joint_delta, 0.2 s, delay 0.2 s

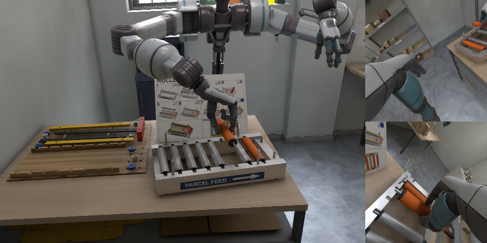R joints 105 39 -95 80 120 -51 -74, 817 -102 1015, 26 7 -96, -12 99 4, 14, tips 22 34 153, 24 81 155, 9 56 78. L joints 37 69 5 135 66 -94 40, 525 379 1180, 0 0 -100, -100 0 0, 119, tips 21 14 152, 30 -130 154, 6 -130 154. Torso joints 512. Base. Camera 1812 -272 1512, -91 1 -42, 4 100 -5

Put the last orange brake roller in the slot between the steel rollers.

R462480492481489534481486t503522494i503478493m500500500 L494499505500500502498500t500500500i500500500m500500500 B500500500
